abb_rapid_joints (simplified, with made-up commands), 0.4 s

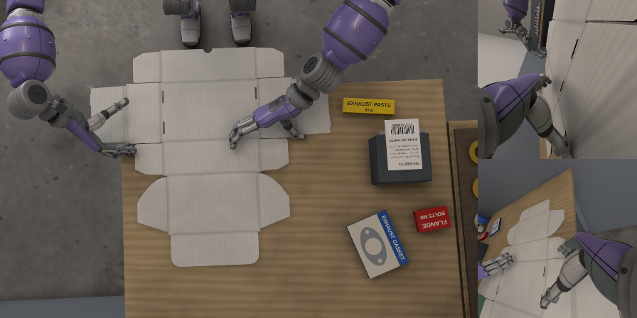R joints 57 35 -18 76 80 -75 37, 550 -179 858, -29 84 -47, 86 1 -51, 96, tips 15 -12 123, 21 106 124, 4 107 126, -12 103 123. L joints 79 50 -80 89 97 -13 -88, 592 142 804, 70 -6 -71, -1 100 -9, 96, tips 14 37 106, 21 -129 107, 4 -130 108, -13 -131 104. Torso joints 421. Base. Camera 759 74 2057, -10 0 -99, 4 100 -1
T_ROB_R: MoveAbsJ [56.8,34.7,-17.6,76.1,80.4,-75.2,36.7], v10, fine, tool0;
T_ROB_R: g_MoveTo 96.0;
T_ROB_R: Set_thumb [15.0,-12.3,123.0];
T_ROB_R: Set_index [21.1,105.7,124.2];
T_ROB_R: Set_middle [3.8,106.5,125.5];
T_ROB_R: Set_ring [-11.9,102.8,123.0];
T_ROB_L: MoveAbsJ [79.3,49.9,-80.2,88.6,96.5,-13.5,-88.0], v10, fine, tool0;
T_ROB_L: g_MoveTo 96.0;
T_ROB_L: Set_thumb [14.5,36.7,106.0];
T_ROB_L: Set_index [21.1,-129.4,106.7];
T_ROB_L: Set_middle [3.9,-130.4,108.2];
T_ROB_L: Set_ring [-12.7,-131.0,104.3];
Set_torso [421.2];
Set_base [0.0,0.0,0.0];

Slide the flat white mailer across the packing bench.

T_ROB_R: MoveAbsJ [56.4,34.9,-17.4,76.1,80.8,-75.8,37.8], v10, fine, tool0;
T_ROB_R: Set_thumb [14.9,-12.0,123.1];
T_ROB_R: Set_middle [3.9,106.5,125.6];
T_ROB_R: Set_ring [-17.0,107.2,122.0];
T_ROB_L: MoveAbsJ [78.7,49.9,-79.8,88.8,97.1,-13.3,-88.6], v10, fine, tool0;
T_ROB_L: Set_thumb [20.3,35.7,106.0];
T_ROB_L: Set_middle [3.9,-130.6,108.2];
T_ROB_L: Set_ring [-12.6,-130.6,104.9];
Set_base [-0.1,0.2,0.0];
